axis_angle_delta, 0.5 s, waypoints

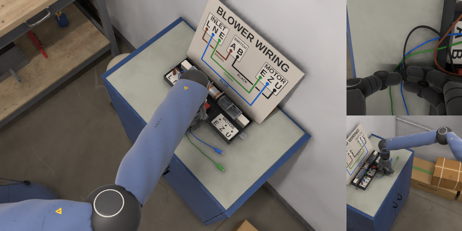R 883 -532 18, 0 -1 -100, 98 -19 1, 5, tips 0 -16 158, 15 13 160, -15 9 160. Base. Camera 536 -735 1184, 28 23 -93, 64 -77 0

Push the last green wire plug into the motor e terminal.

position: -0.9 -0.3 1.7; rotation: 0.35 0.91 0.22 0.1; gripper: 0.0; thumb: 0.0 0.5 -0.2; index: 0.0 -0.5 -0.2; middle: 0.0 -0.4 -0.2
base: 0.0 0.0 0.0
